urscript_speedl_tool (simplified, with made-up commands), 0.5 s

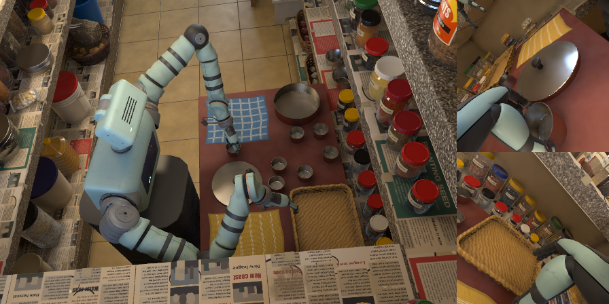R 38 1228 524, 0 100 0, 99 0 -10, 81, tips 13 -10 103, 18 89 104, 3 90 105. L -134 1429 898, 0 100 0, -54 0 84, 38, tips 13 -4 105, 13 -73 105, 5 -37 62. Base. Camera 2270, -9 85 52, 99 11 0

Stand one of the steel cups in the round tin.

right: speedl(in_tool([0.000, 0.000, 0.000, 0.00, 0.00, 0.00]), a=5)
right: rq_move(0)
right: set_thumb([0.000, 0.000, 0.000])
right: set_index([0.000, 0.000, 0.000])
right: set_middle([0.000, 0.000, 0.000])
left: speedl(in_tool([-0.001, 0.000, -0.063, 0.00, 0.00, -0.02]), a=5)
left: rq_move(183)
left: set_thumb([0.002, -0.015, 0.000])
left: set_index([0.001, 0.016, -0.002])
left: set_middle([0.000, 0.000, -0.010])
set_base([0.000, 0.000, 0.000])
